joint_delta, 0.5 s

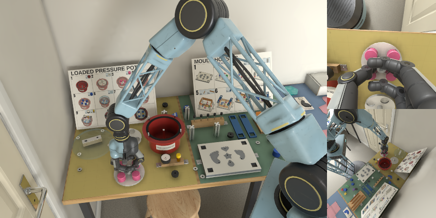R joints 21 51 28 106 -41 34 -5, 698 -1 44, -1 0 -100, 79 62 -1, 23, tips 0 -24 176, 30 -20 143, 0 22 179, -30 -20 143. Torso joints 560. Camera 137 536 974, 43 -64 -64, -85 -53 -4

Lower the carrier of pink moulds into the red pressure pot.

R504493505502505506496483t500508498i500500501m500484495r500500499
